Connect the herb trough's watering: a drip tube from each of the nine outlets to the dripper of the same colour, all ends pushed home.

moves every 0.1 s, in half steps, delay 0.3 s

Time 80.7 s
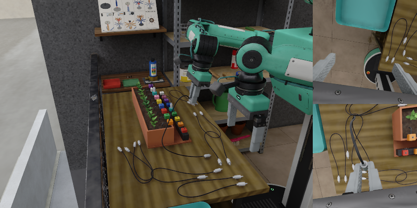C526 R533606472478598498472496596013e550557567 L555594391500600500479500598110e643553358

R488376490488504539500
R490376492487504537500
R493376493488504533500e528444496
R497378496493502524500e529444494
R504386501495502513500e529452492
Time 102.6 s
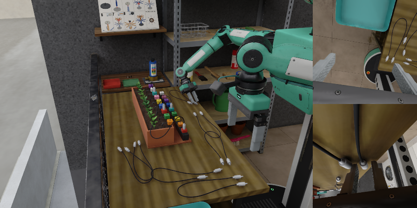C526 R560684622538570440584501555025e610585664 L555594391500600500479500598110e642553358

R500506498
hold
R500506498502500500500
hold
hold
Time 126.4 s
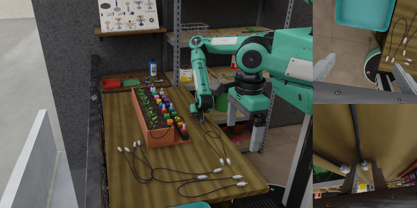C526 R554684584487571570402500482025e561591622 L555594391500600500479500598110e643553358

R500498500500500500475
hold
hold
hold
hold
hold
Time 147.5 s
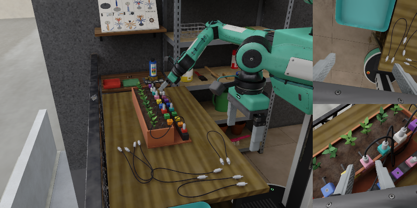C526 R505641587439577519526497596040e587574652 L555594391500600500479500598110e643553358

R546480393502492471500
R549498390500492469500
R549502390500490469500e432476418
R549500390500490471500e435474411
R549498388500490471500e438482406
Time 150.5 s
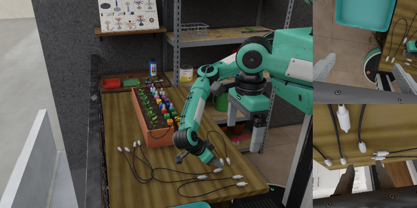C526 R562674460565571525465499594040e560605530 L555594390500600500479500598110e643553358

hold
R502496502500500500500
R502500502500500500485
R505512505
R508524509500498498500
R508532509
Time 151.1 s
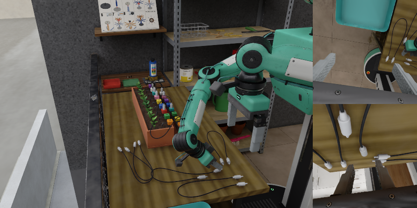C526 R562676460566571525465500594040e561607528 L555594391500600500479500598110e643553358

R507532505
R502522502
R502512502
hold
R503500504
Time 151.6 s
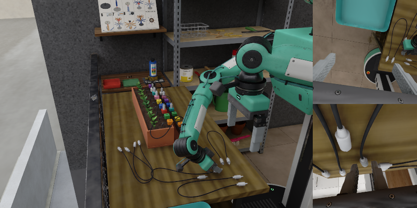C526 R563683461566570525464500593025e563611527 L555594391500600500479500598110e643553358

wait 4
R501496504
hold
hold
R503498504
hold
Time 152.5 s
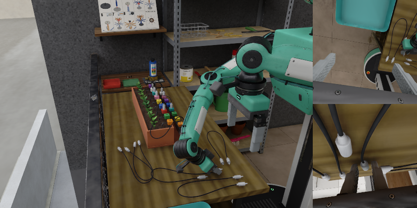C526 R563684461566571525464500593025e564612527 L555594391500600500479500598110e643553358

R503498504500500500475
hold
hold
hold
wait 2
R498480502496500511500
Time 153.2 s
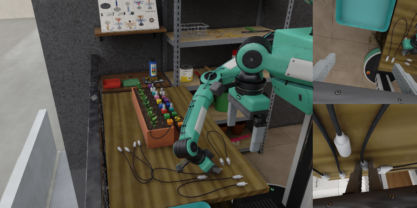C526 R563684461566570525464500593012e564612527 L555594391500600500479500598110e643553358

R495458503492498520500e468454535
R485426505487498529500e455426552
R479404506484498532500e455410560
R471392508482498534500
R465390511483498536500
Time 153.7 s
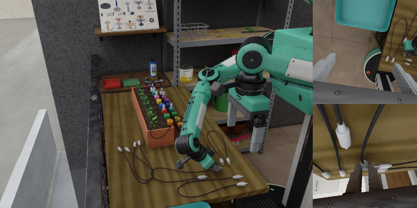C526 R562680461561576524463500593012e560607531 L555594390500600500479500598110e643553358

R460390512485498536500
R454390513485498536500e487406547
R454390513483498536500
R454390513483498536500
R452392514485498536500
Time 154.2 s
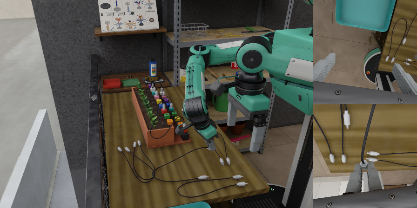C526 R554654463533594512461502592012e550583547 L555594391500600500479500598110e643553358

R452390514485498536500e506426540
R452388514483496536500e510424541
R456386513483496536500e512432540
R458386513485498536500e516436538
R459384510483498536500e518438537
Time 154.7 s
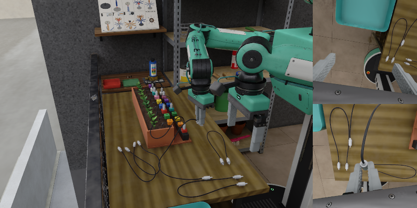C526 R540626466501600498459502591012e550561560 L555594391500600500479500598110e643553358

R463382509483498538500e519442535
R469382508483498536500e521446533
R475380507483498536500e524448530
R480378504485498536500e526452525
R484376503485498536500e525456522
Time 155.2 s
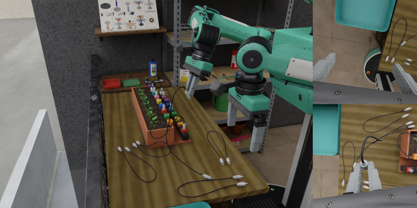C526 R529596468469593483456502590012e554543571 L555594391500600500479500598110e643553358

R488376502486498531500e524458518
R491378504490498522500e524458509
R498382502495500513500e524462497
R518398496497500507500e522464487
R541430490e521468482
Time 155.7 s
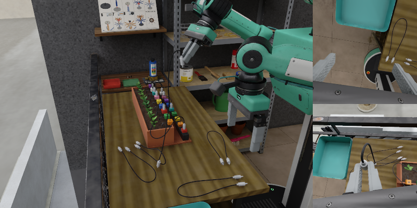C526 R523564468442576470454500589012e561530578 L555594391500600500479500598110e643553358

R556496487e509486486
R563558487e496506493
R552594504e485522507
R536602527e480530524
R515598554e479538549
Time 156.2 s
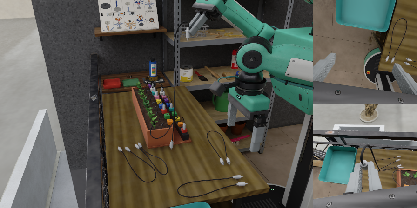C526 R530544466438571468453499588012e567521576 L555594390500600500479500598110e643553358

R497586574e481542567
R482576585e486546580
R474572593500500500500e491550586
R470568592e497550588
R468566594
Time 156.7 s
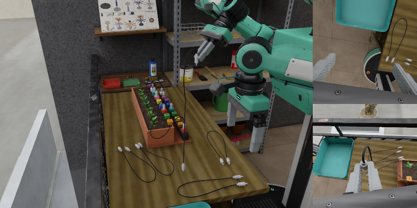C526 R536569474438571467453500588012e563528586 L555594391500600500479500598110e642553358

R468566594
R470564594
R468564594e521554585
R468564594e529550582
R470564592e532552579
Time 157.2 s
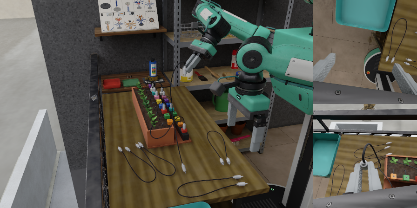C526 R528587498438571467453500588012e563541609 L555594391500600500479500598110e643553358

R470566594e536556576
R468564594e541552571
R468564592
R468566592
R469566590
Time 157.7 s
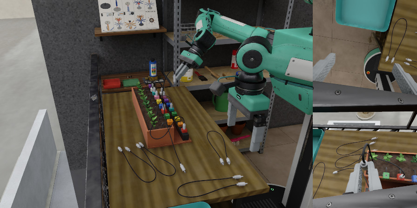C526 R520605522438571467453500588012e571556632 L555594391500600500479500598110e643553358

R471568588e544538548
R470574586e541534541
R474580575e530534529
R478586564e520532518
R485576548
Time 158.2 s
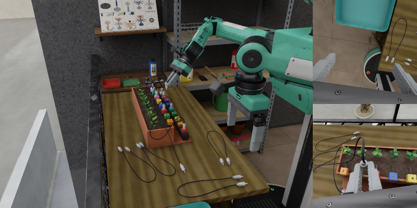C526 R511623546438571467453500588012e583568648 L555594391500600500479500598110e643553358

R490562533
R496544519
R498526511
R499510506
hold
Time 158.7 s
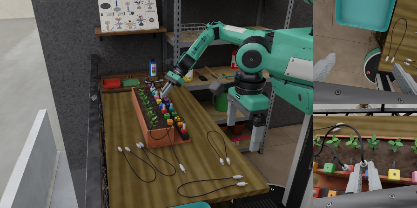C526 R505643561438571467453500588012e589576653 L555594391500600500479500598110e643553358

hold
hold
hold
hold
R504498497
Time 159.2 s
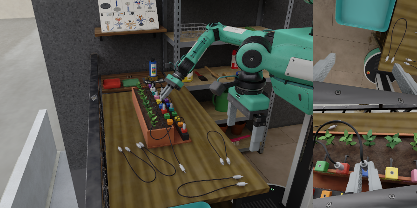C526 R505647563438571467453500588012e589577653 L555594391500600500479500598110e643553358

hold
R502498498
hold
hold
R504506501
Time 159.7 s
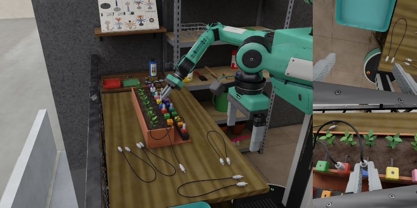C526 R505647562438571467453500588012e589577653 L555594391500600500479500598110e643553358

R504514501
R504516501
R502512500
R502512500
R502514500
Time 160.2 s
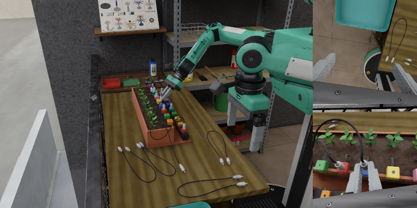C526 R505648562438571467453500588012e589578653 L555594391500600500479500598110e643553358

R502516502
R503524504
R503538505
R503548505e488510492
R501550506e486506491
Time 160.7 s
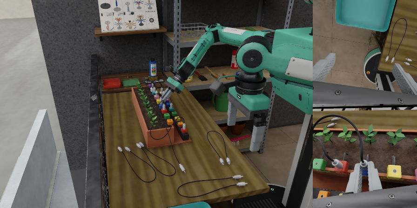C526 R505651562437570467453500588012e588580653 L555594391500600500479500598110e643553358

R501538506
R503516504
R502498500
R502492500
hold
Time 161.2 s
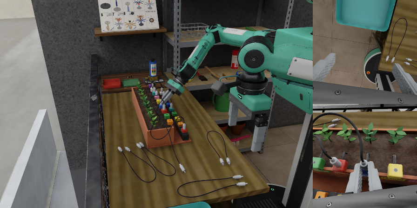C526 R505653562435568465453500588012e588581653 L556594390500600500479500598110e642553358

hold
hold
R502494500500500502518
R502496500
hold
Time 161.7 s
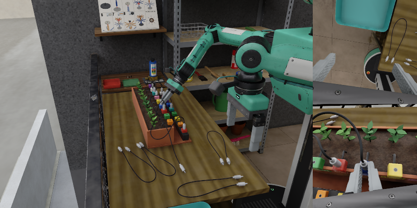C526 R505653562438572467453500588012e588580652 L555594391500600500479500598110e643553358

hold
hold
hold
hold
hold
hold
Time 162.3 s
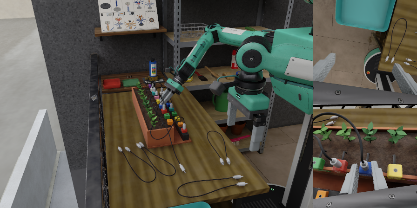C526 R505653562438571467453500588030e588579652 L555594391500600500479500598110e643553358

hold
R502500502
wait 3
R518476509499504494510
R533448514499508486500
R536418509498514478500e516458509
R529402492498516470500e494452493
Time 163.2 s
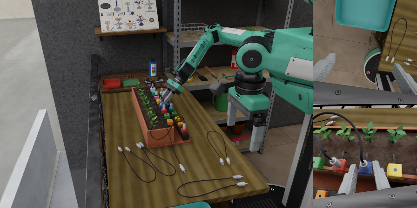C526 R505653562438571467453500588030e588580652 L555594391500600500479500598110e643553358

R520406459497518464500e463450469
R516428427499518464500e433450442
R513456402499520464500e412454418
R514480389499520464500e407460404
R518496384497520464500e412470397
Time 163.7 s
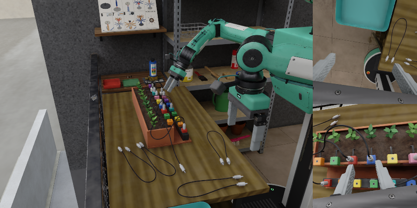C526 R512634561451582472465510593040e589570653 L556593391500600500479500598110e643553358

R517500384497520464500e416480388
R517500384497518464500e427486390
R517500384497518464500e434490387
R517500384497520466500
R517498382497520466500
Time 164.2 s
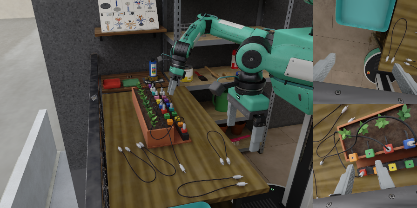C526 R515629533476594478488519597040e567561629 L555594391500600500479500598110e643553358

R517498384497518464500
R516498385497518464500e462524381
R516500387497520466500e470524384
R516508389497520466500e476534382
R515534401497520464500e483554393
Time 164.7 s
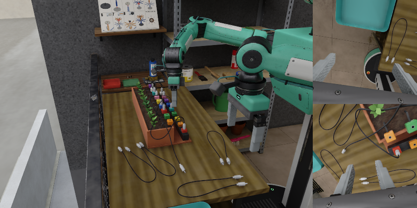C526 R519629502504597478512521597040e553561599 L555594391500600500479500598110e643553358

R512564420497520464500e488574409
R511590445495520466500e492588432
R509602465495520466500e500592447
R509608476497518466500e506598448
R509606476498518468500e511598445
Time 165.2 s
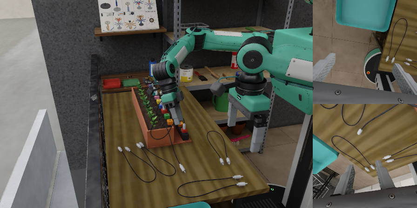C526 R523636474531591474535515592040e547572572 L555594390500600500479500598110e643553358

R507602476497516474500e515592442
R506590480498514478500
R505566487499508486500
R505540493498506492500
R502516498
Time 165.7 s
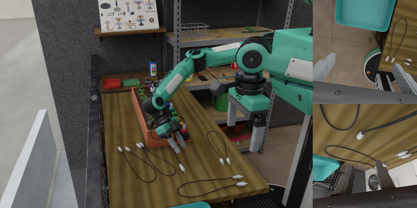C526 R525664465552578465553503585040e549596559 L555594391500600500479500598110e643553358

hold
hold
hold
hold
hold
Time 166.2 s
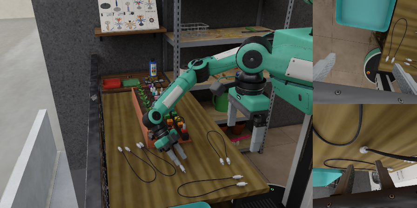C526 R525674463556574461557500582040e552605553 L555594391500600500479500598110e643553358

R503496504
hold
R501496504
hold
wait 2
R503498504507508507500
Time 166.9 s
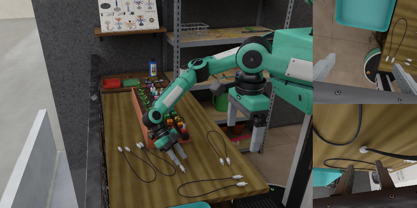C526 R525674463556574462557500582040e552605553 L555594391500600500479500598110e643553358

R503498504515514513500
R504498501520520518500
R506498501521522522500
R504496501521524524500e489446504
R504496501523524522500
R504496501523526522500
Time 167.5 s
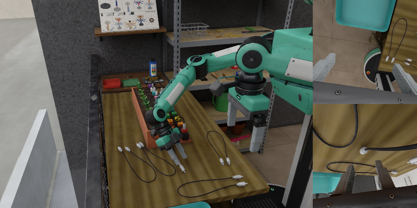C526 R525674463546581464564497577040e550600557 L555594391500600500479500598110e643553358

R503498504521524522500
R501496504518518517500
R501498504513512512500
R501498504
hold
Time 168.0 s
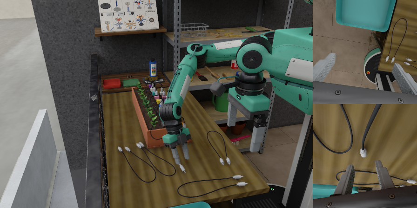C526 R526674463521594474580499560040e548585557 L555594390500600500479500598110e643553358

hold
hold
R504516501500498500485
R504534501498496500500
R504542501
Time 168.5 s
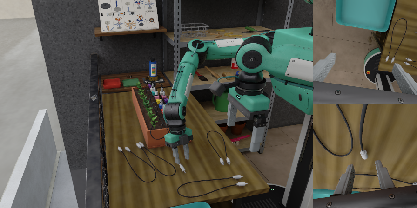C526 R526674463515597479583500556040e548582555 L555594391500600500479500598110e643553358

R500534502
R500522502
R501510504e502506487
R503504504e502500489
Re500506492
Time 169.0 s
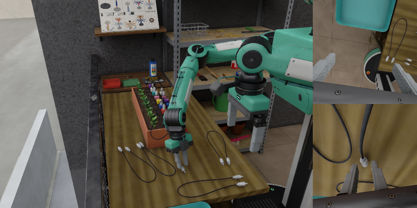C526 R526682463515596478582500558025e549588554 L555594391500600500479500598110e643553358

hold
hold
R502496502500500500475
hold
R502498502
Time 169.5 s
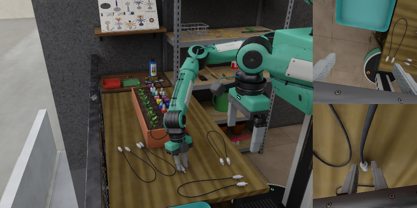C526 R526684463515596479582500558025e549588553 L555594391500600500479500598110e643553358

hold
hold
hold
R502478508501496504500
R500454512500488508500
R498422519499480515500
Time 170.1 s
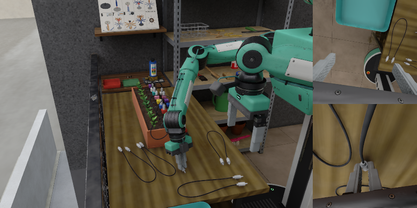C526 R526683463515596479582500558013e549588553 L555594391500600500479500598110e643553358

R497400525500474518500e496424529
R497386527500472520500e499416537
R498382529500470520500e504416538
R498384529500470518500e508424537
R496384529500470518500e512424540
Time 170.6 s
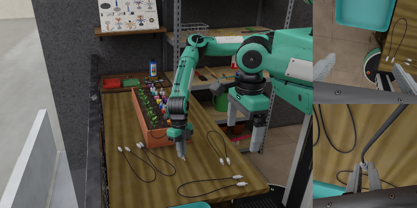C526 R525666467507598480571509570013e548576558 L555594391500600500479500598110e643553358

R495388538500470520500
R496398552500470520500
R495428578500472520500
R492460604500472520500e519472602
R491484618500470520500e523486612
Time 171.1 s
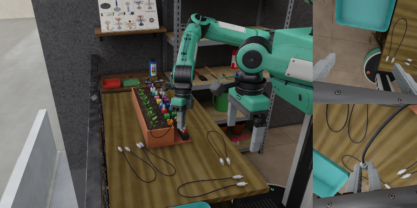C526 R524636475494598480547521586013e550554570 L555594390500600500479500598110e643553358

R493494618500470520500e527498613
R493498618500470520500e531508614
R493498618500470520500e539510614
R493498618500472520500e545518613
R493498618500472520500e553524614
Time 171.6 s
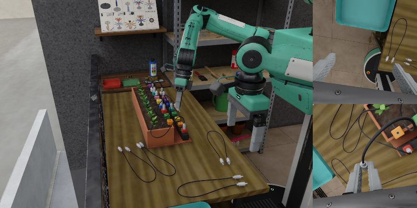C526 R522629502482595476518527595013e556547598 L555594391500600500479500598110e643553358

R493498618500470520500e561528610
R493498618500470520500e568536607
R493496618500470520500e575540601
R495496617500470520500e583544596
R497498615500472520500e587550589
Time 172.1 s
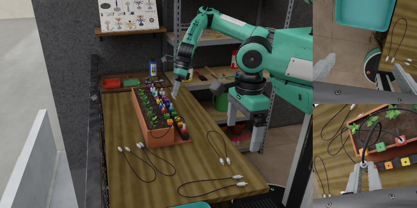C526 R519629533472591469486528595013e570552629 L555594391500600500479500598110e643553358

R495496615500472520500e589554578
R494496613500470520500e591552569
R494500613500470520500
R494510613500470522500
R495524607500470522500
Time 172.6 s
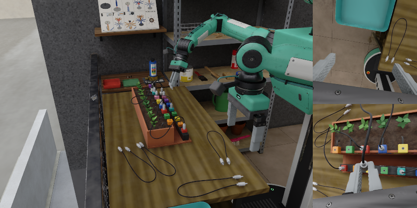C526 R518628563465585460457524587013e593564654 L555594391500600500479500598110e643553358

R496554582500470522500
R497586556500470522500
R499602535502470520500
R501604524502472520500
R501588516502476518500
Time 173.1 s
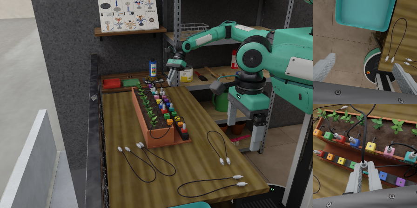C526 R516636589462577449432513572013e614577666 L555593391500600500479500598110e643553358

R501570514501480514500
R502546510500486510500
R503526505499492506500
R502510502
hold
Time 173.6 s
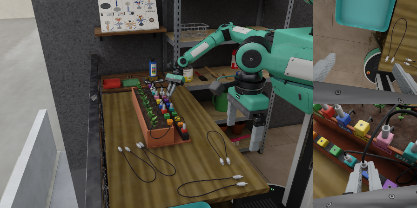C526 R515660595463572441417502555013e612580665 L555594391500600500479500598110e642553358

hold
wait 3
R504496497
R503496495
hold
hold
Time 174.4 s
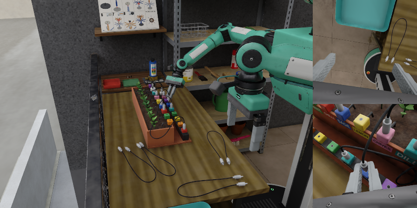C526 R516662595463571440415501553013e611581665 L555594391500600500479500598110e643553358

hold
R504506501
R505514503
R502516502
R502512500
R502512500
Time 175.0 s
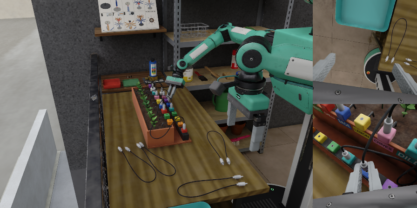C526 R516663595463571440415501553013e611581665 L555594391500600500479500598110e643553358

R502512500
R504516499
R505522503
R505534505502500500500
R506544507
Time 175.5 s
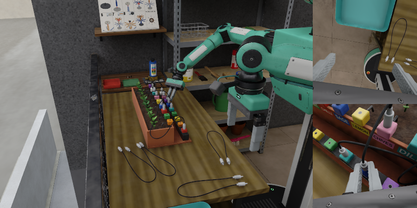C526 R516666595463570440415501553013e609582664 L555594391500600500479500598110e642553358

R506542507
R505534505
R503516504
R502498500
R502494500
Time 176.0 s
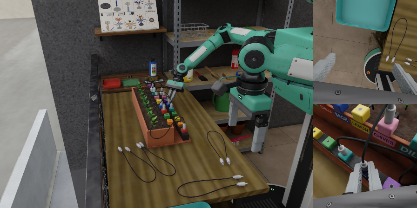C526 R516669595461568439415499553013e609583664 L556594390500600500479500598110e642553358

hold
hold
hold
R502494500500500500517
R502496500
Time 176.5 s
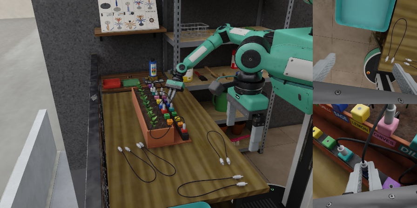C526 R516669595463571440415500553013e609582664 L555594391500600500479500598110e642553358

hold
hold
hold
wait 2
R508486509498510490510
R514470518494522479500
